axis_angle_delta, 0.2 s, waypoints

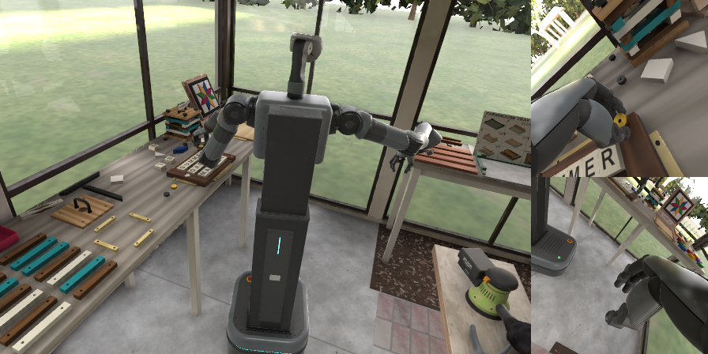R 371 -618 937, -1 -2 -100, 28 96 -2, 44, tips 17 17 124, 26 77 125, 6 77 124, -13 40 67. L 514 476 894, 0 1 -100, -28 -96 -1, 20, tips 17 -29 123, 25 -66 124, 6 -65 124, -13 -40 63. Base. Camera -1212 63 1744, 86 1 -51, 6 -100 8

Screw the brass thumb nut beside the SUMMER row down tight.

right position: 0.0 0.1 0.1; rotation: -0.95 -0.32 -0.03 0.1; gripper: 4.4; thumb: 0.0 0.0 0.0; index: 0.0 0.0 0.0; middle: 0.0 0.0 0.0; ring: 0.0 0.0 -0.1
left position: -0.1 0.0 -0.1; rotation: -0.02 0.00 -1.00 26.1; gripper: 0.4; thumb: 0.1 -1.4 -0.4; index: -0.1 0.7 -0.2; middle: 0.0 0.6 -0.2; ring: 0.0 0.0 -0.2
base: 0.0 0.0 0.0
